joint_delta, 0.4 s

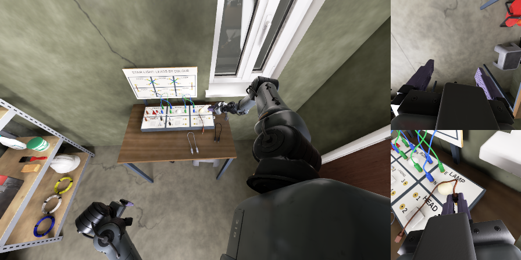R joints 34 78 -122 58 46 -3 120, 331 -768 885, 78 -22 -58, -27 -96 0, 12. L joints 18 -5 -25 90 11 -108 15, 492 63 950, 0 0 -100, 0 -100 0, 94. Torso joints 549. Base. Head -69 57. Camera 185 -65 1668, 20 -50 -84, -93 -36 0

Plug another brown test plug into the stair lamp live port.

R475474504461510496523488 B500500500 E500500
